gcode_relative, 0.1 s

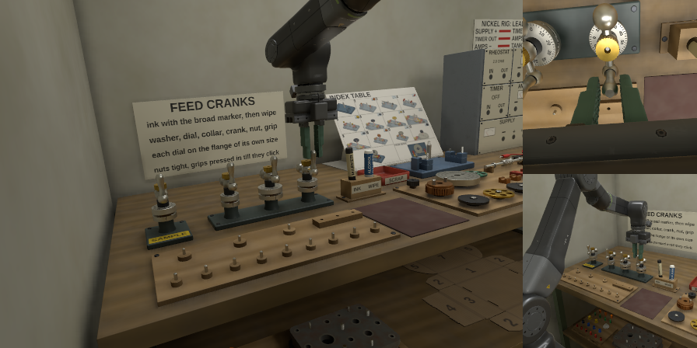R 683 53 997, 0 1 -100, 2 -100 -1, 20. Camera 19 415 1129, 92 -32 -22, -35 -93 -8

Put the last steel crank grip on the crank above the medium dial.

G91 G1 X-0.1 Y-0.5 Z0.4 A0.0 B0.0 C0.0 S29.6
